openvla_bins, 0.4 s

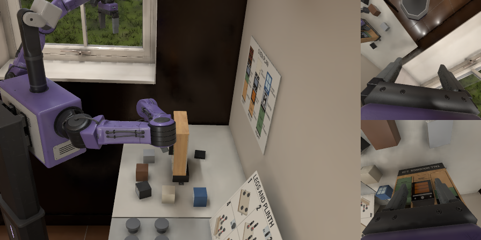R -72 113 1607, 34 80 50, -5 -51 86, 71. L -346 -446 1687, -6 86 51, -72 -39 57, 94. Base. Camera 1069, 5 -86 -51

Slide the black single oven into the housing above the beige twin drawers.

125 131 130 128 128 128 192 128 128 128 128 128 128 255 128 128 128
